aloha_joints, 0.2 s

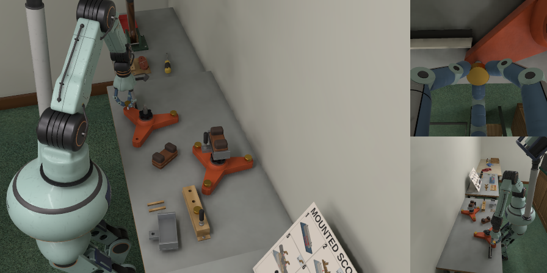R joints -62 41 103 -12 33 -167, 212 450 69, 0 1 -100, -52 -85 -1, 21, tips 0 -19 145, 16 9 146, -15 9 145. Torso joints 284. Base. Camera 97 -1091 1237, 21 71 -67, 96 -28 1
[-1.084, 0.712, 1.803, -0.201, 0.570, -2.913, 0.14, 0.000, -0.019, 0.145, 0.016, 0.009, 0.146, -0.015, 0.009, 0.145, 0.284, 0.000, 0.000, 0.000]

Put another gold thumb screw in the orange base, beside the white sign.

[-1.082, 0.724, 1.801, -0.205, 0.559, -2.911, 0.04, 0.000, 0.003, 0.134, -0.008, -0.007, 0.129, 0.010, -0.008, 0.127, 0.284, 0.000, 0.000, 0.000]
